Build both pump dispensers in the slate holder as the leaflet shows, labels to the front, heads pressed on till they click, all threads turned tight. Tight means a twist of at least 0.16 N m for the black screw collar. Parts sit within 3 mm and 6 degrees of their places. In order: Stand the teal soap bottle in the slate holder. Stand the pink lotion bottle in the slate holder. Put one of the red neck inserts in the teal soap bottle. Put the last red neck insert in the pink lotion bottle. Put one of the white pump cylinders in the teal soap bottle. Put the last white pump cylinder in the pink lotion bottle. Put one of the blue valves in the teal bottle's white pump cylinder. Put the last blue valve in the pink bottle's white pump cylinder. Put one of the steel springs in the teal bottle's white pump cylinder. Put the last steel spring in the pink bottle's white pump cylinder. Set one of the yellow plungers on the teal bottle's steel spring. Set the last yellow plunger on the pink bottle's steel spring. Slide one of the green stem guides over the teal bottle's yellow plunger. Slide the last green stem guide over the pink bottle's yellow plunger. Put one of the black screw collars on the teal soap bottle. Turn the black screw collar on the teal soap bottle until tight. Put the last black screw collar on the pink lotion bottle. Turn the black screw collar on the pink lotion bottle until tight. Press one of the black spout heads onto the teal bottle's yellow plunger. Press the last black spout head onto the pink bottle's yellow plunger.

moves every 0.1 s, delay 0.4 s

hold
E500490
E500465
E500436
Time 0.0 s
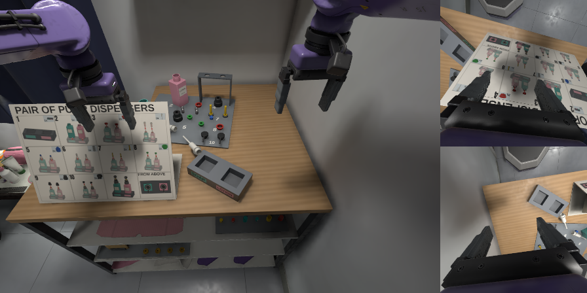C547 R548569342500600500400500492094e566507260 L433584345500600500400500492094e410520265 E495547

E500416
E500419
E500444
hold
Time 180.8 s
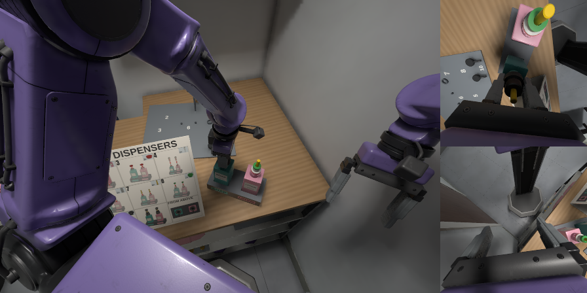C554 R569600281478588458412500547094e566507235 L505636334500600500474500403039e473513297 E528554

L499501500500555500500
L499501500500565500500e472506522
L500501500500570500500
L500501500500572500500
L500501501500572500500
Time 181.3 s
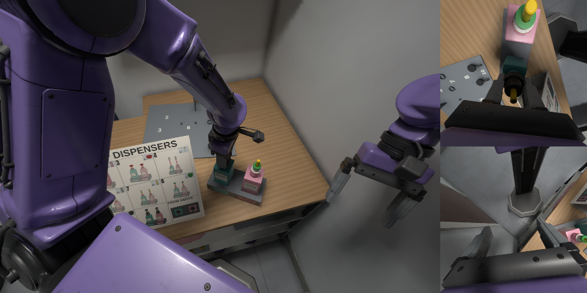C554 R569600281478588458412500547094e566507235 L505636334500600500454500411039e471514299 E528554

L500501501500572500500e467516526
L500501501500572500500
L500501501500572500500
L500501501500572500500e469523523
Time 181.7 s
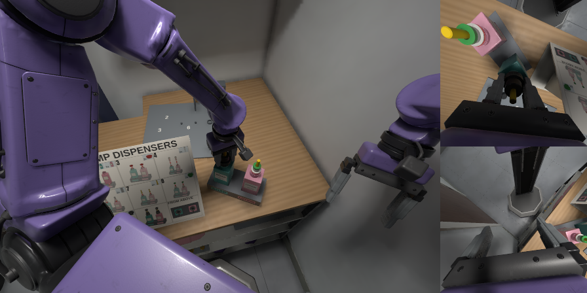C554 R569600281478588458412500547094e566507235 L505636334500600500402500481039e459516308 E528554

L501501500500572500500
L501501500500572500500
L501501500500572499500e474527518
L501501500500572499500
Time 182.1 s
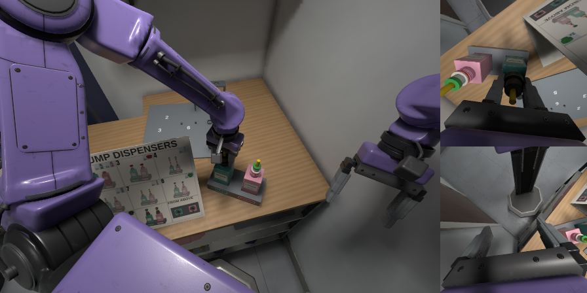C554 R569600281478588458412500547094e566507235 L505637334500600500422500562039e448523316 E528554

L500501500500572499500e476529515
L500501500500572500500
L501501500500572500500
L501501500500572500500e484525510
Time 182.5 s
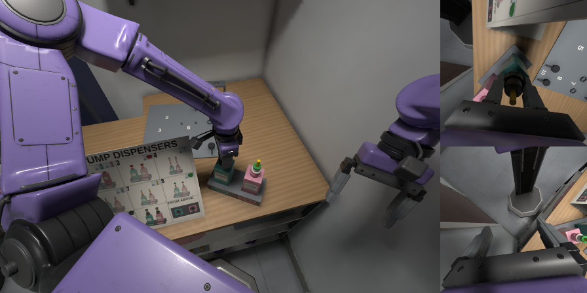C554 R569600281478588458412500547094e566507235 L505637334499600500485500599039e441529321 E528554

L501501500500568500500
L500501500500561499500
L500501500500546499500
L500501500500528499500
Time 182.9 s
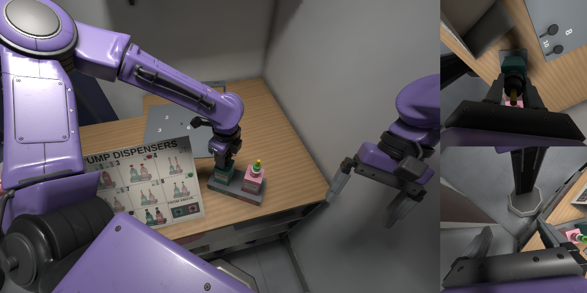C554 R569600281478588458412500547094e566507235 L505637334500600500573500569039e433540326 E528554

L500501499500513500490
L500501499500505500490
L500501499500502500490
hold
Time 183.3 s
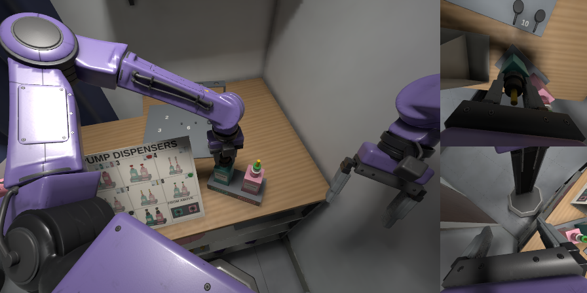C554 R569600281478588458412500547094e566507235 L505637334500600500599500510041e430545328 E528554

hold
hold
hold
L500500499
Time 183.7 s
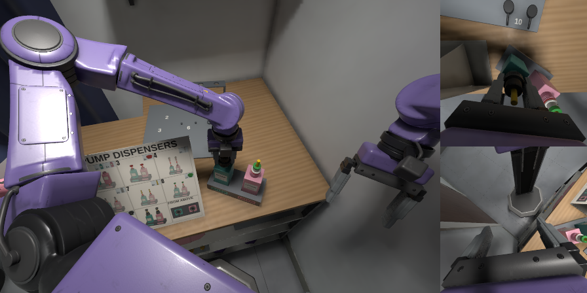C554 R569600281478588458412500547094e566507235 L505637334500600501600500504040e430545328 E528554

L500500499500501500512
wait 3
L500497500
L500485500e495498497
L501471500
L500463500
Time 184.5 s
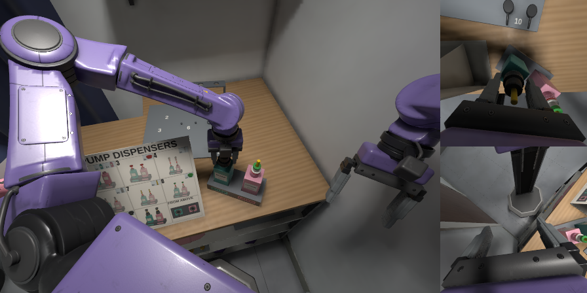C554 R569600281478588458412500547094e566507235 L505637334500600501600500504052e430545328 E528554

L500464500
L500476500
hold
hold
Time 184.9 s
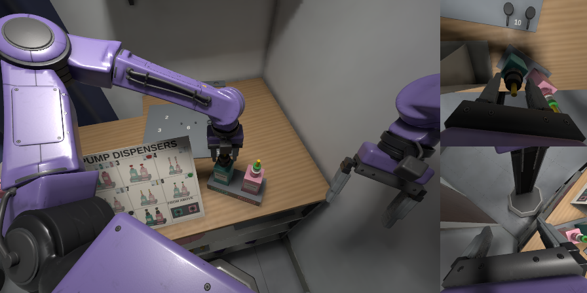C554 R569600281478588458412500547094e566507235 L505631334500600501600500503052e428544327 E528554

hold
hold
hold
L500500499e507485494
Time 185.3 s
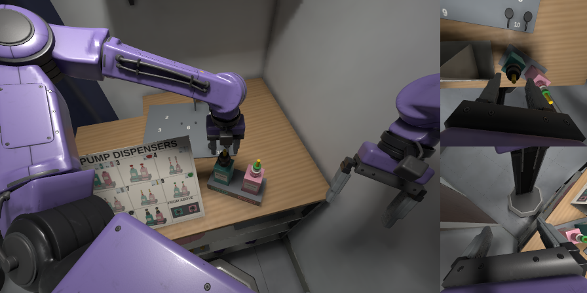C554 R569600281478588458412500547094e566507235 L505623334500600501600500503052e426540324 E528554

Le516469486
Le524456478
Le530453473
L500499500500500500500e533455470
Le537459468
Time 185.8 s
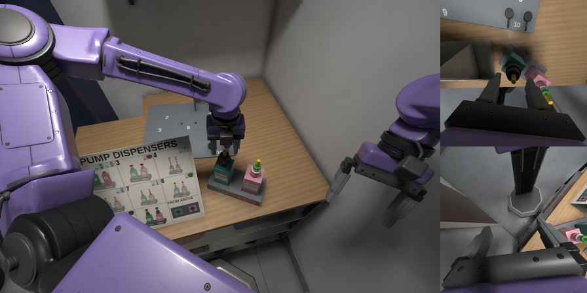C554 R569600281478588458412500547094e566507235 L505623334500600500600500503052e427540324 E528554

Le538464467
Le540469466
Le540474466
Le533482472
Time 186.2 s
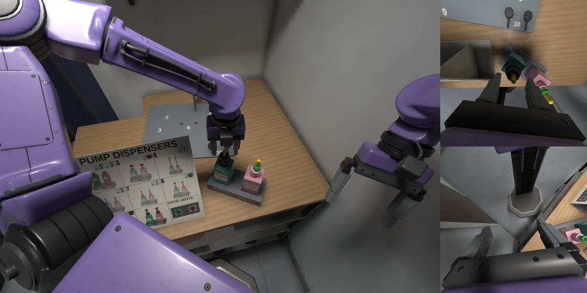C554 R569600281478588458412500547094e566507235 L505624334500600500600500503052e439521313 E528554

hold
L500499500
hold
hold
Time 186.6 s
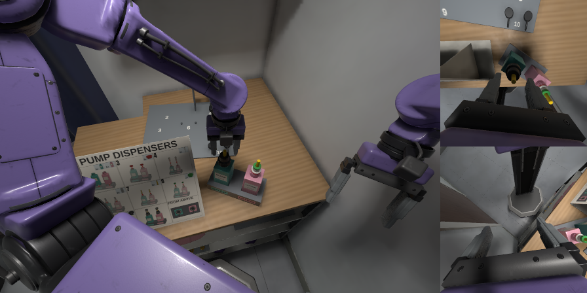C554 R569600281478588458412500547094e566507235 L505624334500600500600500503052e449513304 E528554

L500500500
L500497500
L500484501
L498468503502500500506
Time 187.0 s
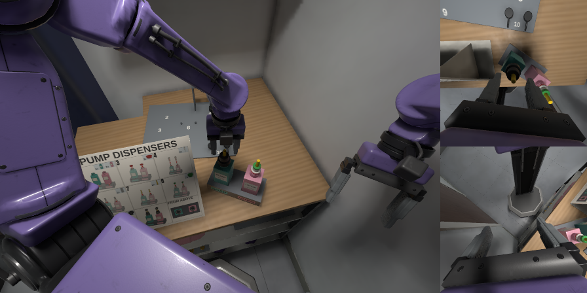C554 R569600281478588458412500547094e566507235 L505623334500600500600500503052e454511300 E528554

L492455511508500500500
L485448518514500501500
L477451532521500502500e455496483
L471458549530500502500e438512506
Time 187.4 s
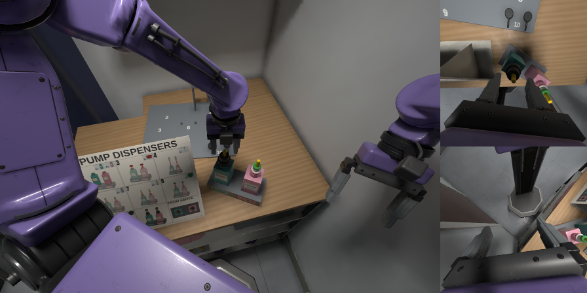C554 R569600281478588458412500547094e566507235 L505621334500600500600500503052e451510298 E528554

L473480566534499501500e444522526
L481510574532499501500e483519531
L492538572526499501500e523513534
L501554566521500501500e548513536
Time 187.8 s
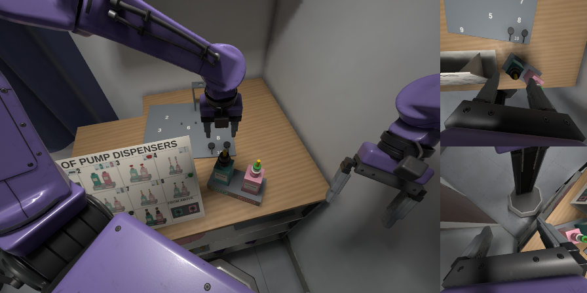C554 R569600281478588458412500547094e565507235 L500604341499598518600500503058e438507292 E528554

L505559561519500501500e555519539
L504559558516500501500e552529542
L502557556514501500500e542538543
L500554555511501500500e531544541
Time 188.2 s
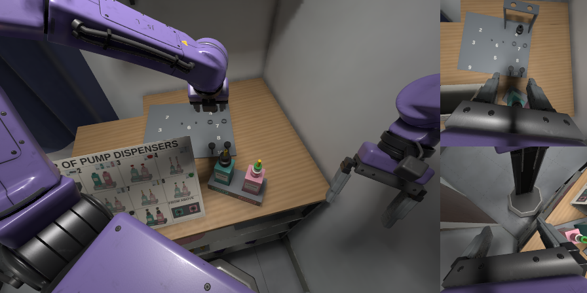C554 R569600281478588458412500547094e567507234 L494605362498588548600500504058e435512299 E528554

L500550552509501500500e522547538
L500546548507500500500
L500542544506500500500
L499539542
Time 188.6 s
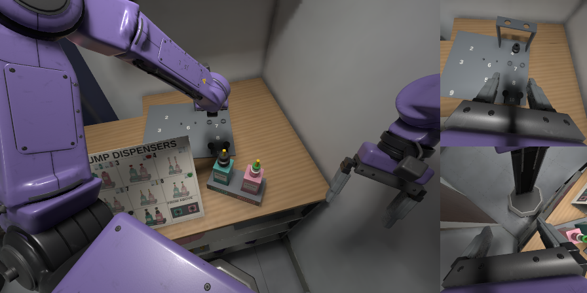C554 R569600281478588458412500547094e565507235 L494624383496577564600501505058e451521314 E528554

L498536540503501500500
L498534538
L498531534
L499527530
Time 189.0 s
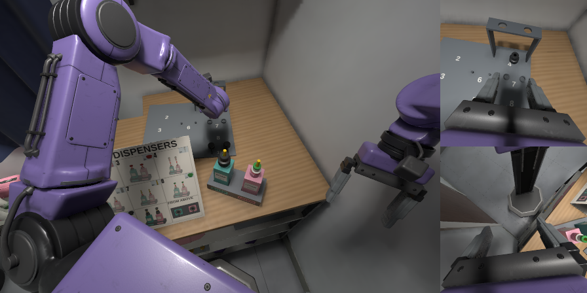C554 R569600281478588458412500547094e566507235 L495642402496571571600500505058e460540327 E528554

L499520523
L500513513
hold
hold
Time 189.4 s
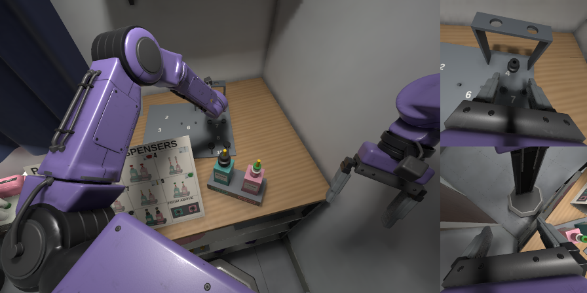C554 R569600281478588458412500547094e566507234 L495652413496570572600500505058e463550331 E528554

hold
L500506506
L499512513
L499517520
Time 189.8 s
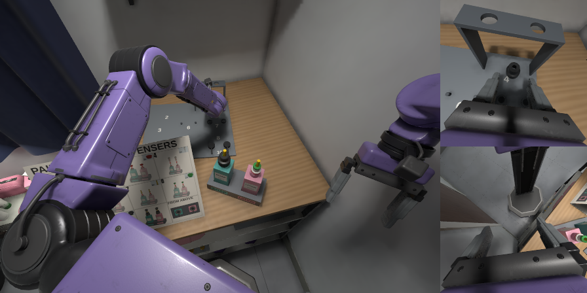C554 R569600281478588458412500547094e566507235 L494657420497569572600500504058e465557332 E528554

L499518521
L499518521500500499500
L499517520
L499516520
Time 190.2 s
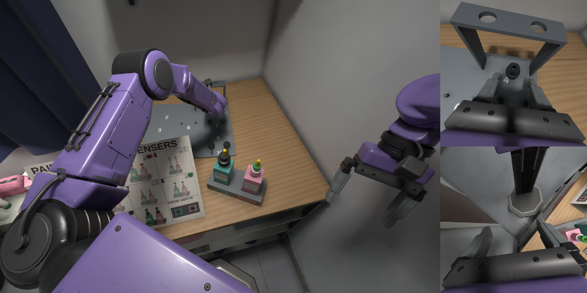C554 R569600281478588458412500547094e566507235 L494659422497569572600500504058e466562333 E528554

L499515518
L500510512
L500505506
hold
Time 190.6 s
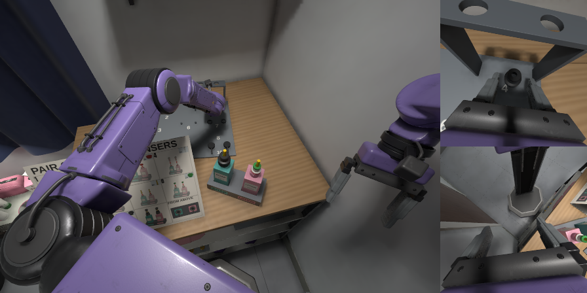C554 R569600281478588458412500547094e566507235 L494665429497570572600500504058e467573334 E528554

L500499500500500500475
hold
hold
hold
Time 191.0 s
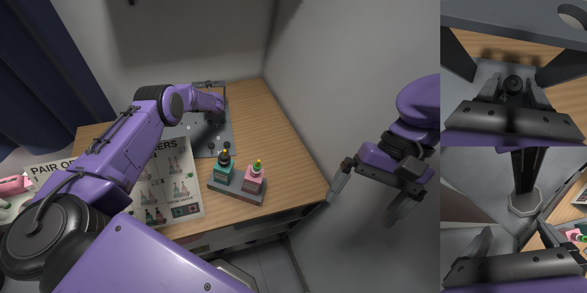C554 R569600281478588458412500547094e566507234 L494669433497570572600500504058e467579334 E528554

L500500500
hold
hold
hold
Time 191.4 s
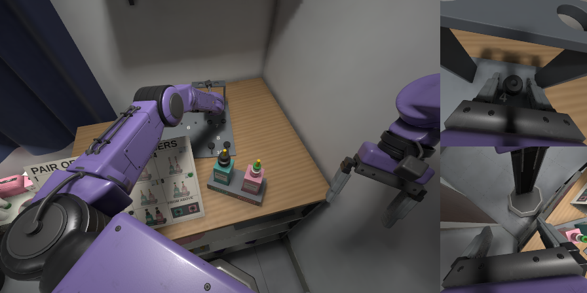C554 R569600281478588458412500547094e566507235 L494669433497570572600500504058e467579334 E528554

L501492490500500500490e499481501
Re500498502 L501483480e499462501
L501473471e497447499
L501469467e495446496
L501457470500498500500e492444493
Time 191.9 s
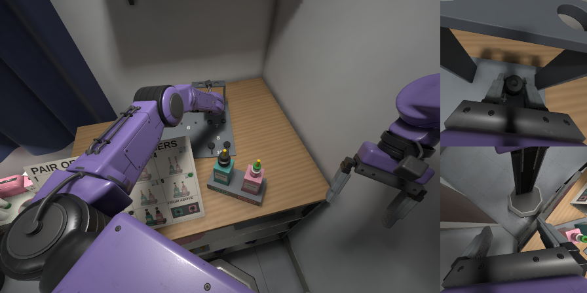C554 R569600281478588458412500547094e566507235 L494669433497570572600500504040e467578334 E528554

L500447473500495500500e492443489
L500449469500481500500e506450484
L499460459499466500500e521463481
L500472449499454501500e533478481
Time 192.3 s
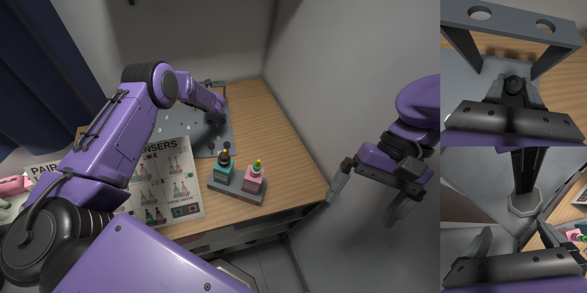C554 R569600281478588458412500547094e566507235 L494658423497569572600499504040e466560333 E528554

L501479443499449501500
L501483440499448501500
L502485439498448501500
L503485440498448501500
